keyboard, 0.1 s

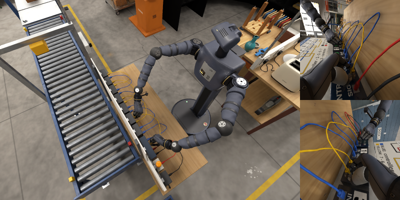R -146 1134 490, -52 76 -38, 55 -4 -84, 1, tips 18 37 124, 16 61 126, 7 45 63, -10 43 56, -22 42 51. L -9 1134 267, -66 72 -23, 40 6 -92, 1, tips 18 -37 124, 16 -60 126, 7 -45 63, -10 -43 56, -22 -41 51. Base. Camera 1227, -2 87 49, 100 2 0

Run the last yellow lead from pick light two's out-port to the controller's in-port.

R> a2 s1 x1 L> d7 r7 w3 x1
